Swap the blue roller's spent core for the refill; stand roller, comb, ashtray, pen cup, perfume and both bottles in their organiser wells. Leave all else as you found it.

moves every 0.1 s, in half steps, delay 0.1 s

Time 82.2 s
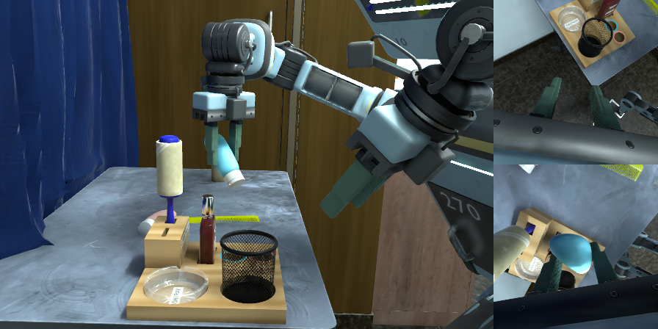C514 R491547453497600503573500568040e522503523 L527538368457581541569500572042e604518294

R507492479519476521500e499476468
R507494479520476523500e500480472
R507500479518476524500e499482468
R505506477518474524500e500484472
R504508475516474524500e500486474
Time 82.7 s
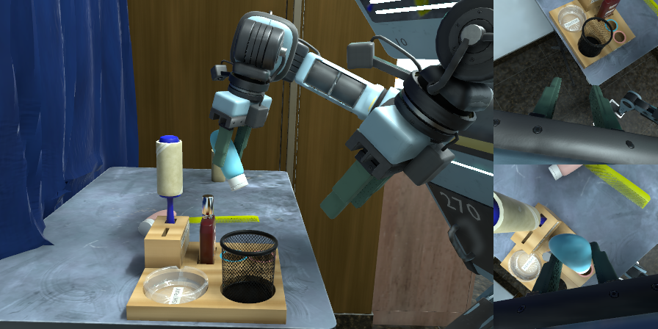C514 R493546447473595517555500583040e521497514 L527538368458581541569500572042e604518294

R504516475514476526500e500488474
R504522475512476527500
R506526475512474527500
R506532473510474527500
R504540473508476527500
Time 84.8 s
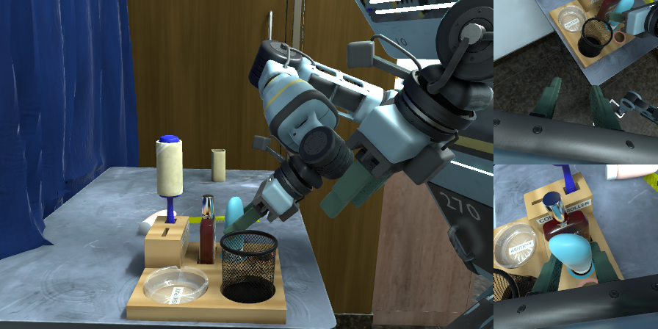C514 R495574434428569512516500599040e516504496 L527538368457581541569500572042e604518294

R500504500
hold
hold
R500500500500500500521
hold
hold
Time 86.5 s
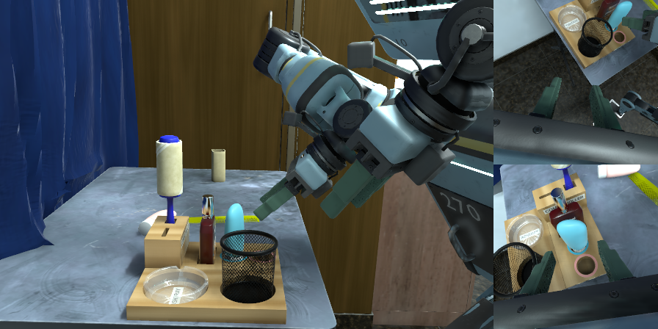C514 R509562433431571513518500598061e519497493 L527538368457580541569500572042e604519294

R482472529495522481500
R475472534493526477500
R473474536490528475500
R473478536490526475500
R473482534491526477500e504504542
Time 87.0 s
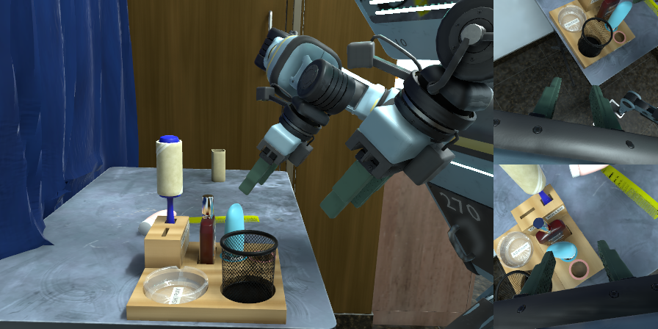C514 R504554441451584522540500592061e520496504 L527538368457580541569500572042e604519294

R474484532489528477500e506504538
R474486532487528480500
R472488532485528480500
R472492532485526480500
R474494532483526480500
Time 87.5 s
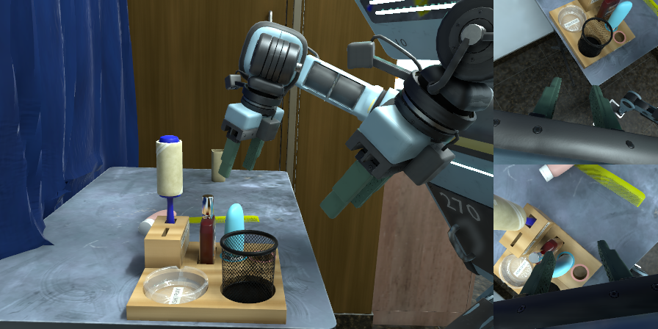C514 R497550449472594521560500580061e521499515 L527538368457580541569500572042e604519294

R474496530483528482500
R472498530481528483504
R472500528482526485500
R472502528480526485500
R472502528478528485500
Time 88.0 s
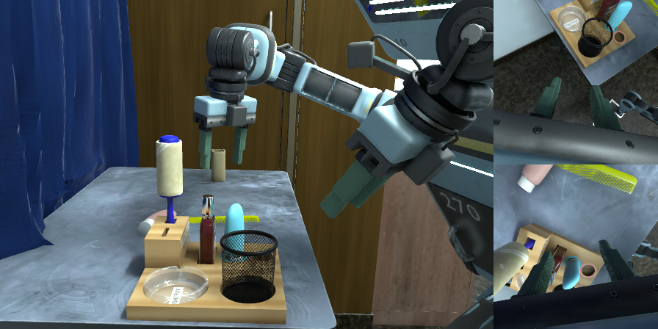C514 R489549458495600508579500561065e522504524 L527538368457580541569500572042e604519294

R470504529478528487500
R470504529478526489500
R470506527478526489500e511516531
R470508527476528489500
R468510527476528491500
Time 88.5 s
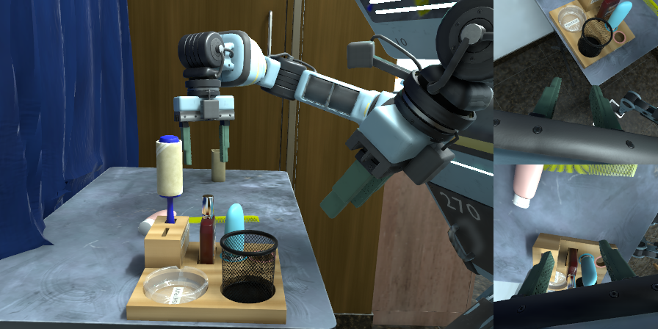C514 R481551466506599486592500538065e524510533 L527538368457580541569500572042e604518294

R468512527475526494500
R466512527475526496500
R466516527475528496500
R466518527475528496500
R466522527475526498500
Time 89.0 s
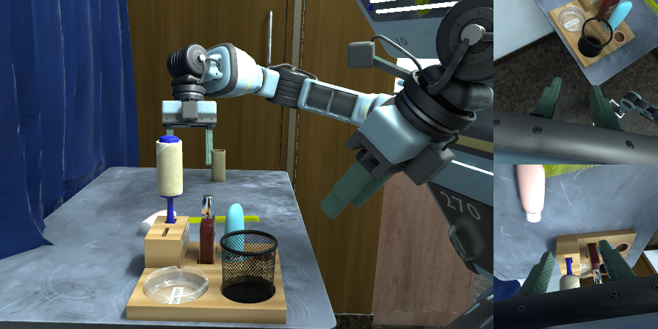C514 R472554473505592462599500514065e527517541 L527538368457580541569500572042e604518294

R464524528474526500500
R464526528474528502500
R464528528474528502500
R464532528474526504500
R466534527476526503500
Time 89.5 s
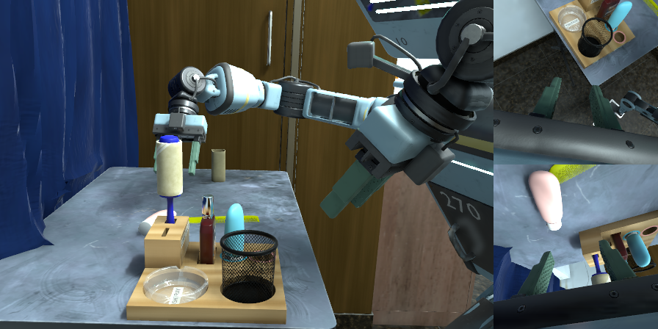C514 R462561480493581441599500488065e532525550 L527538368457580541569500572042e604518294

R469534523480522503500
R474532518484516504500
R483532509490510503500
R492528499494506501500
R497518496
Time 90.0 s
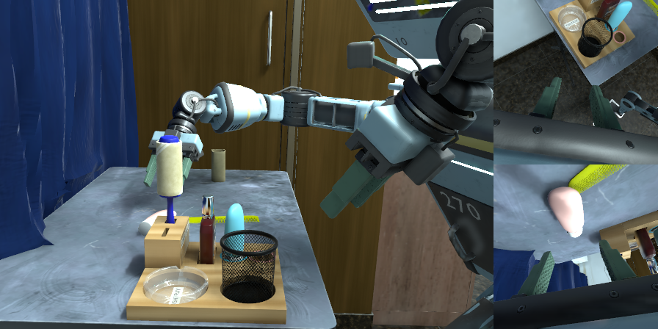C514 R455570485481571432596500473065e536531554 L527538368457581541569500572042e604518294

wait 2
R500500500
R500502498
R497514494
R496530488e495502495
R495546482
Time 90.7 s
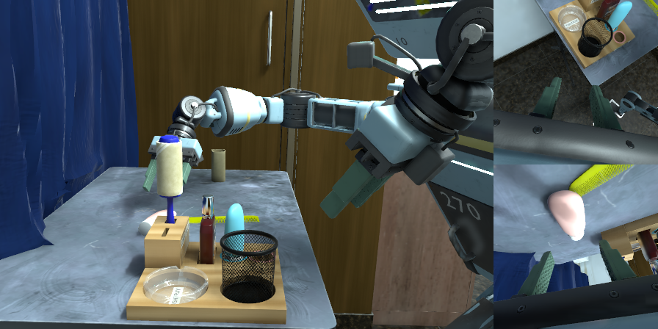C514 R455572484481570432596500472065e536533554 L527538368457581541569500572042e604518294

R493552481500502502500
R494554485
R496548488
R499538494
R500528498
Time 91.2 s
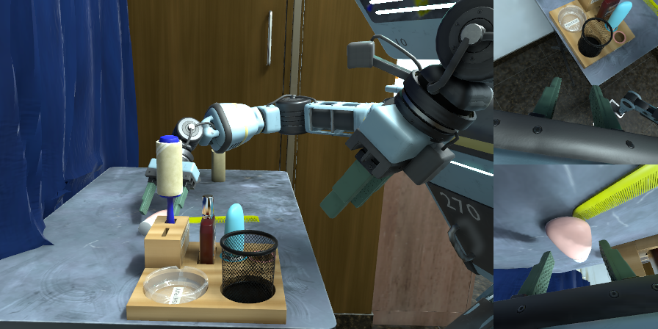C514 R453586480480570432596500472065e533536551 L527538368457581541569500572042e604518294

R500514500
hold
hold
R500500500502500500473
hold
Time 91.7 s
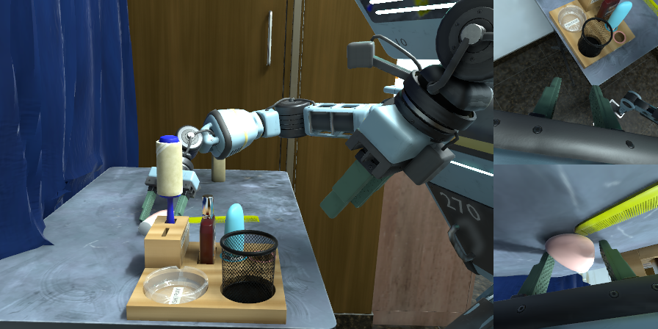C514 R453589480480570432596500472065e533538551 L527538368457581541569500572042e604518294

hold
hold
hold
hold
hold
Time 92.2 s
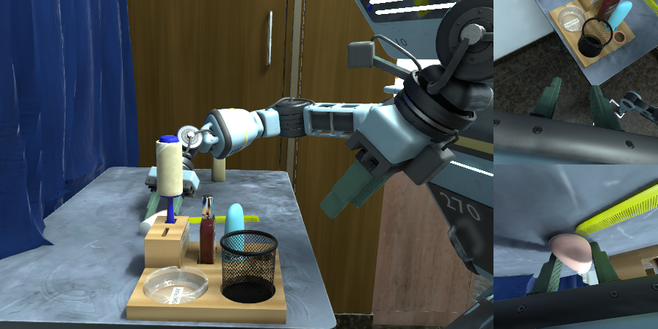C514 R453589480480571433596501472040e533538551 L527538368457581541569500572042e604519294

R504482499500498500500
R510460497502496500500
R527442488508492499500
R546434481516486496500
R561432475519480495500e502454502
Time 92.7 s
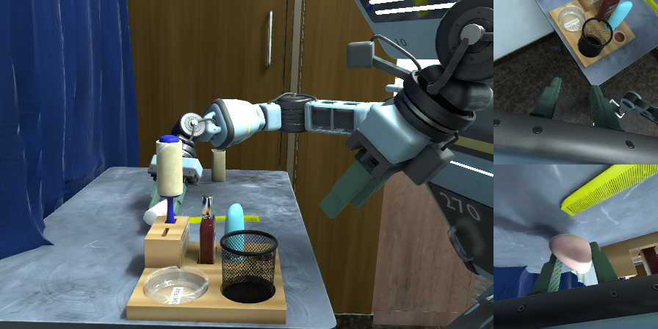C514 R458580478483574435597501476040e534535552 L527538368457581541569500572042e604519294

R568434470524476497500e500454498
R570438468526474496500 Le502498500
R568442470528474496500
R564444470526474498500
R562454471526474498500
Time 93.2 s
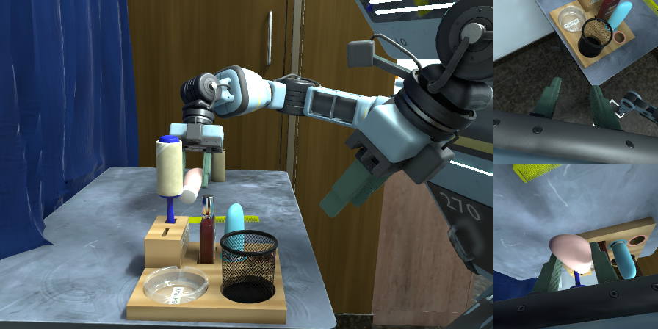C514 R476563470498587452600501498040e533523550 L527538368457581541569500572042e605518294

R556458472526474500500
R553462472527474502500
R551466472527474504500
R547470475525474504500
R543474476525474506500
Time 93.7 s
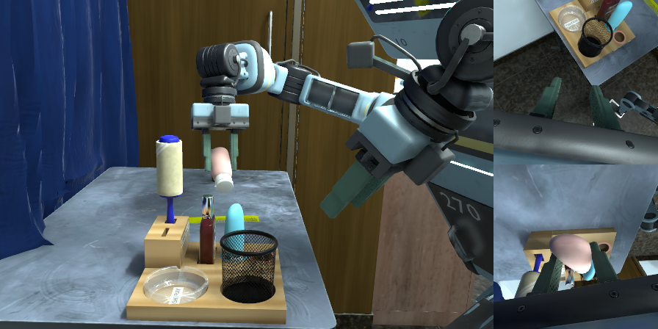C514 R490553463505597475597501523040e529514542 L527538368457581541569500572042e604518294

R539478476525474506500
R537482474525474508500
R535484475524474511500
R533486475524474511500
R529486478524474511500
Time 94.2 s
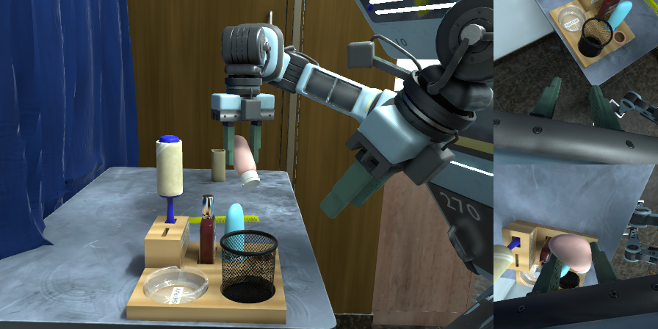C514 R501548456500600499589501546040e525505531 L527538368457581541569500572042e604518294

R527490476522474513500e496464456
R527492476520474515500e498466456
R525494476520474515500
R521498475521474517500
R517502475519474517500
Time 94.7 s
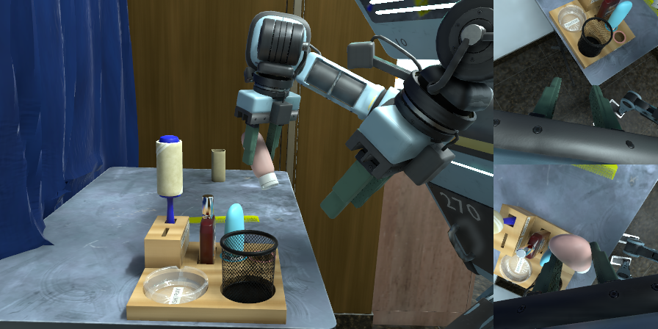C514 R508545450484597517575500566040e523497519 L527538368457581541569500572042e604518294

R515504476519474517500
R513508476517474520500
R509514476517474522500
R504520475515474522500
R502524475513474522500
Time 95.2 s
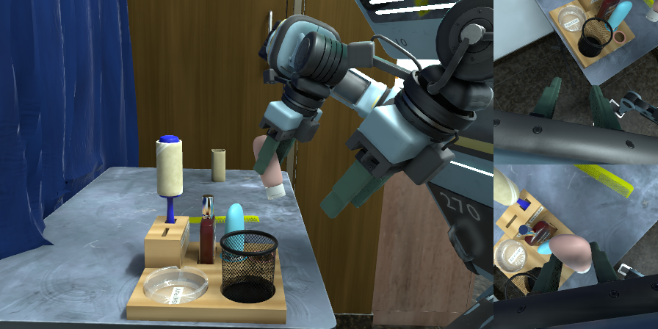C514 R511548443461588527557500582040e522493507 L527538368457581541569500572042e604518294

R498530476513476522500e498494458
R497534476511476523500e498496458
R493536477509476523500
R491538479509476521500
R491540481507482517500
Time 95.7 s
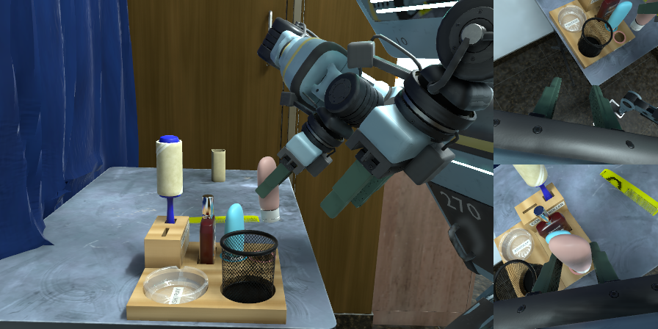C514 R510557437438575524536500593040e521492495 L527538368457581541569500572042e605518294

R492542487504486512500
R495538493503492508500
R497532496
R500518498
hold
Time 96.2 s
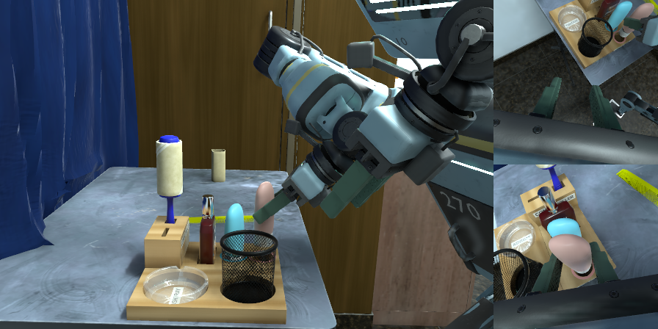C514 R509567434430568520528500596040e519497488 L527538368457581541569500572042e605518294

R502500500500498500500
hold
hold
R498512500
R498526500498500498500
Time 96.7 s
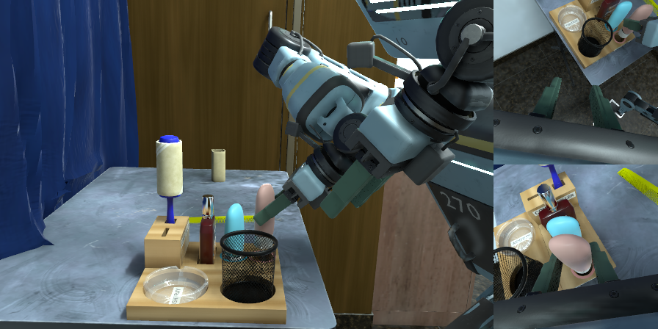C514 R509567434430568520527500596040e519497488 L527538368457581541569500572042e605518294

R498532500
R500532502
R500530500
R500526500
R500514500
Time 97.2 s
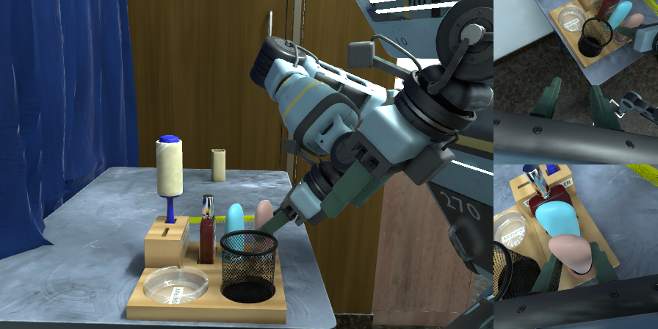C514 R508575434430569519527501596040e517502487 L527538368457581541569500572042e605518294

hold
hold
R500500500500500500521
hold
hold
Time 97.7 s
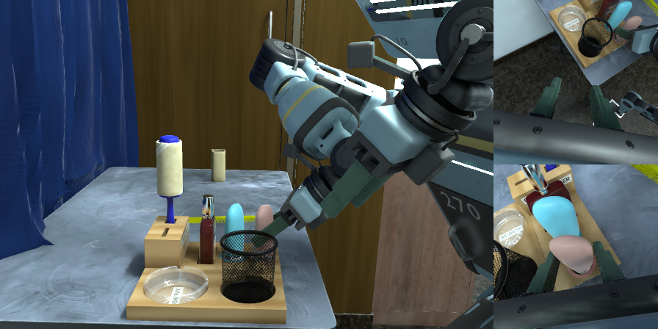C514 R509576434430569519527501596057e516503486 L527538368457581541569500572042e605518294

hold
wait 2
R500480500e507482505
R500458500e512468512
R500434500
R500420500
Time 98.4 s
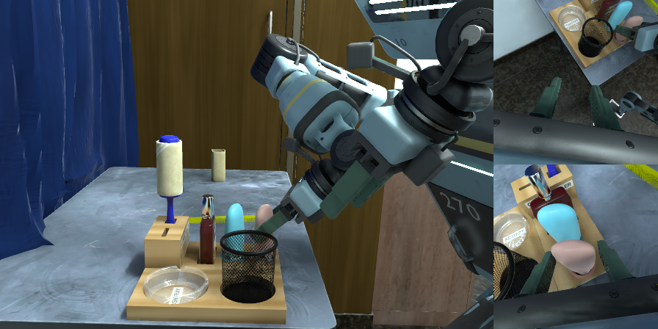C514 R508572434430569519527501596061e518500487 L527538368458581541569500572042e604518294

R500416502
R499424508
R495442521500496498500
R491464536499492496500
R487480561499488494500
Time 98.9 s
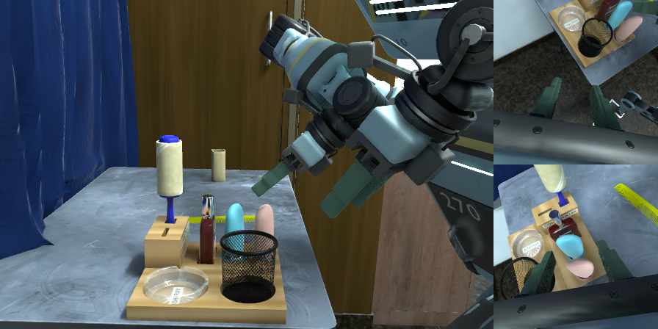C514 R508552436430570518526501597061e522490496 L527538367457580541569500572042e605518294

R483492579499486494489e505530618
R479502592499482494500e512552636
R478512596501482494500e517574645
R478518596501482494500e535578640
R480526596499482494500e552588636
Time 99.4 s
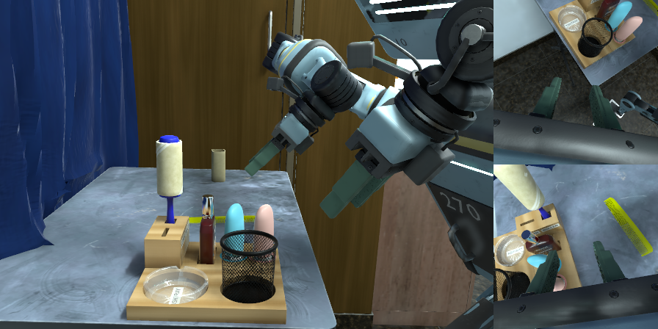C514 R503550457433573508512500599050e525500528 L527538368457580541569500572042e605518294

R479532594499482496500
R477536594501482496500
R477542588502482498500
R482546582500484498500
R486548569500488500500
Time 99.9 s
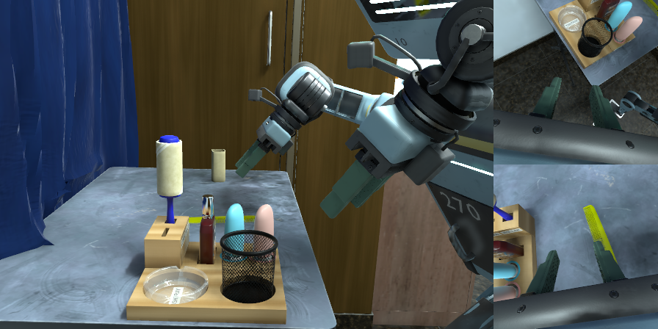C514 R497559482435576497494500600050e545521561 L527538368457580541569500572042e605518294

R487544552502490500500
R488538530
R488530514500498500500
R493518505
hold
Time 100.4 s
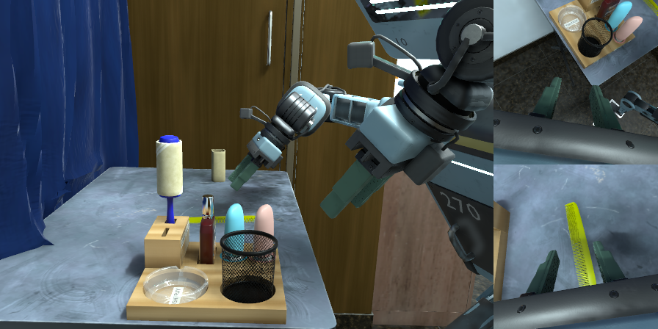C514 R494570494436577492487499599050e559530570 L527538368457580541569500572042e605518294

hold
hold
R492514497
R481532497
R471548496500498500500
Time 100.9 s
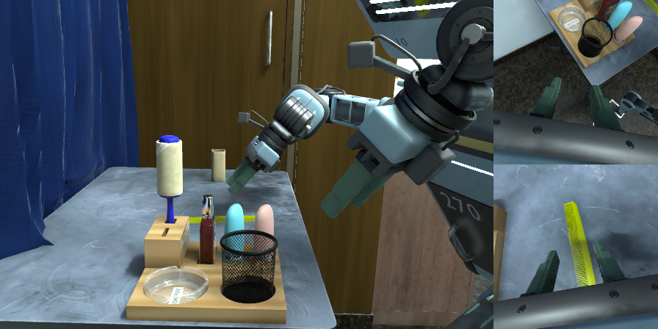C514 R492573494436576492487500599050e559530570 L527538368457581541569500572042e605518294

R465556497
R469556496
R479550497
R490540497
R496532501
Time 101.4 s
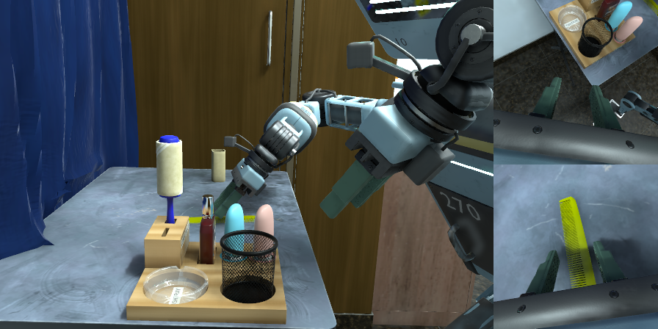C514 R485587493436576491486500599050e554532567 L527538368457581541569500572042e605518294

R500518500
hold
R500502500500500498500
R500502500500500498482
hold
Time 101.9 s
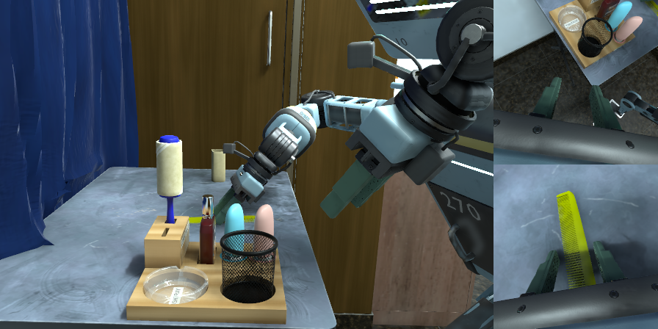C514 R485590493436577491486500599050e553533567 L527538368457581541569500572042e605518294

hold
hold
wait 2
R502482498500500498508
R503460495500504498500e496484499
R509438491499514494500e485474492
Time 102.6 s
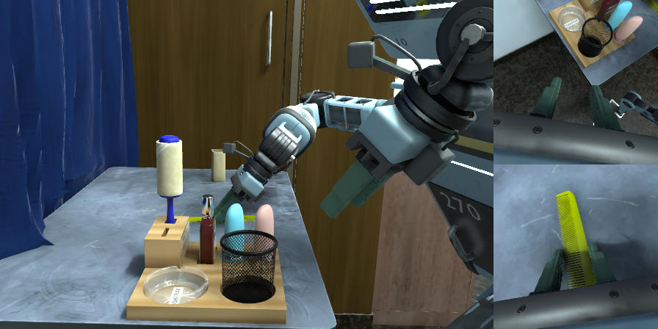C514 R485590493437577491486500599036e553533567 L527538368457581541569500572042e605518294

R514428484501522490500
R519426479500528486500
R523426474500534484500
R523428474500536484500
R522430472500536484500e453444452
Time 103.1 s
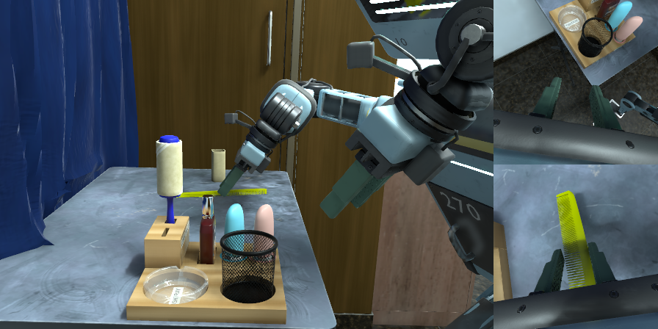C514 R489570489444583503507501600036e544524561 L527538368457581541569500572042e605518294

R520434473497536482500
R520438473495534482500
R518442471494534485500
R516444471494536485500
R514448472492536485500
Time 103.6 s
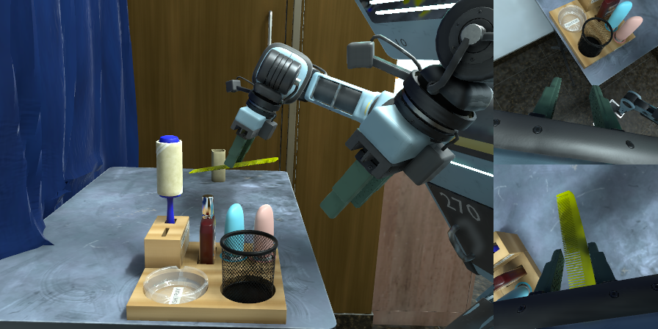C514 R495553481461590516539500592036e534511548 L527538368457581541569500572042e604518294

R512452472490534487500
R512456472490534487500
R512458472490536487500
R510460470488536488500e493468469
R508462471488534488500e493472469
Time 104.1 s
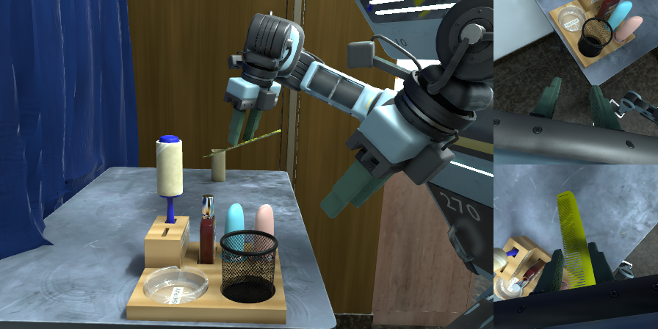C514 R498540474479596518567501574036e529503537 L527538368457581541569500572042e604518294

R506466471488534490500e494480475
R504470471487534492500
R504470469485534492500
R502472469485534492500
R502474469485536492500
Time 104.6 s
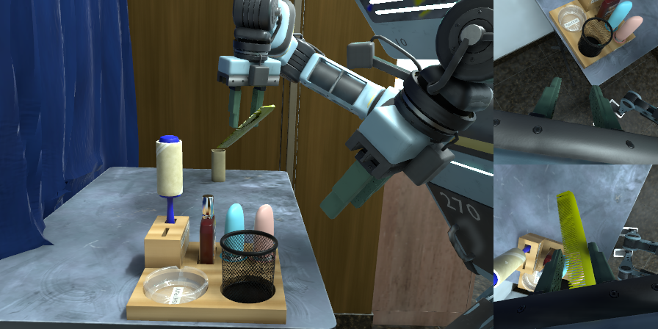C514 R500531466493599511587501549036e527498530 L527538368457581541569500572042e604518294

R500476470485536494500
R497478468483534496500
R496480470483534496500
R496480470484534498500
R495482468484534498500e505486495
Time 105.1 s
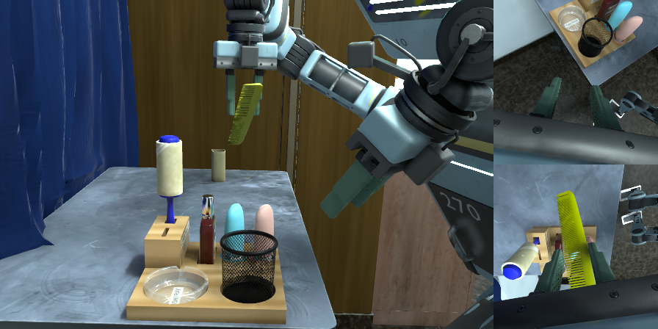C514 R500524457500600497598500517036e527496527 L527538368457581541569500572042e605518294

R495482468482536501500
R494484471482536501500e498502498
R490486471484534502500e491512495
R487488469484534502500e491512495
R489488469482534505500e491512495
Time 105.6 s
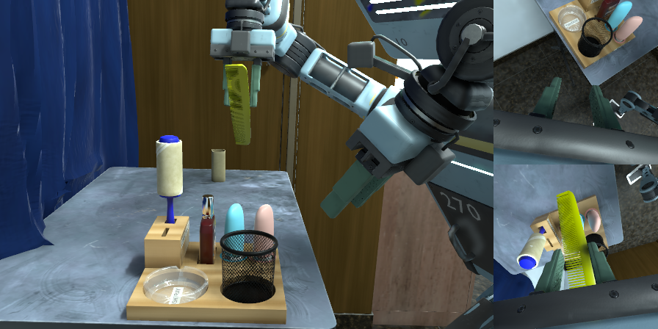C514 R498520449497598482599501485036e527495525 L527538368457581541569500572042e605518294

R488490471485536506500e493510497
R486494472485536506500e493510497
R486494472485534506500e492514497
R484496474485534508500e493510497
R482498474485534508500e491512493
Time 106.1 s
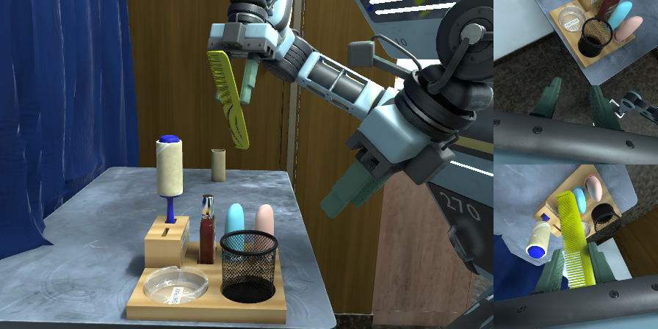C514 R495517441484594471588501453036e524498524 L527538368457581541569500572042e605518294

R482502474485534510500e488514488
R480506475488536512500
R478506475488536512500
R476508477488534512500
R474512477490534514500
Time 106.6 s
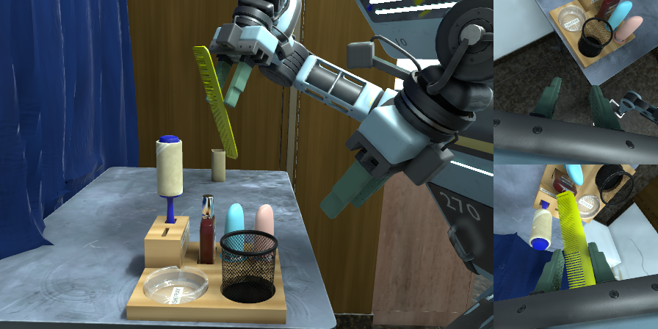C514 R489518434465588468568500427036e523500522 L527538368457581541569500572042e605518294

R473516480492536513500
R472518478492536513500
R471522480492536515500
R471526482492534517500
R469528482494534517500
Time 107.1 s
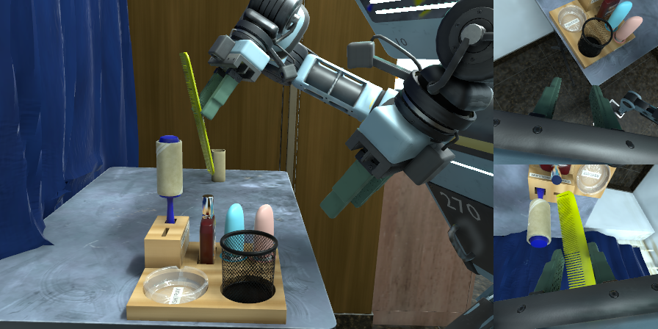C514 R483522429447581474544500410036e521499516 L527538368457581541569500572042e605518294

R467532483496536515500
R467534483496536515500
R467536485496532517500e491502453
R470536488498530516500
R477536495500524512500
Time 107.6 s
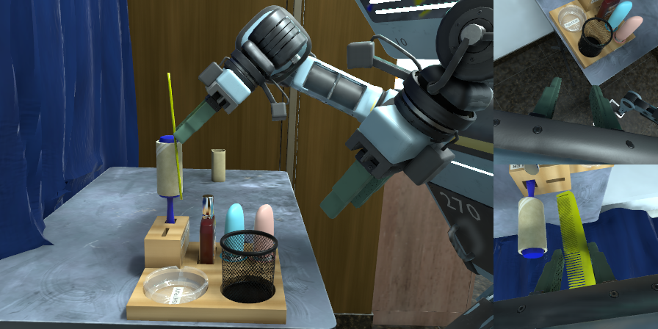C514 R473531424429570493510500400036e518500505 L527538368457581541569500572042e605518294

R482538501499518508500
R489536508501510504500
R496530511500506502500
R499518508
hold
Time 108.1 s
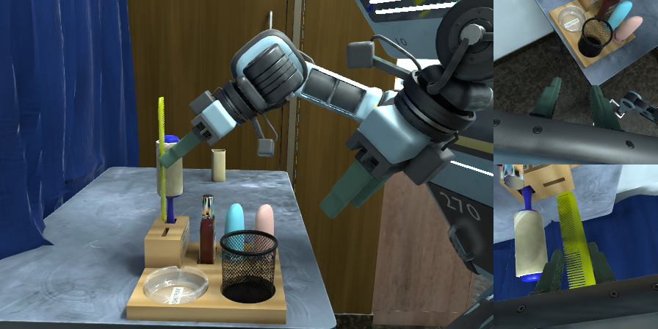C514 R469541424424564504495500400036e516504500 L527538368457581541569500572042e605518294

hold
hold
R499508510
R499516520500498500500
R499522518
R499524508
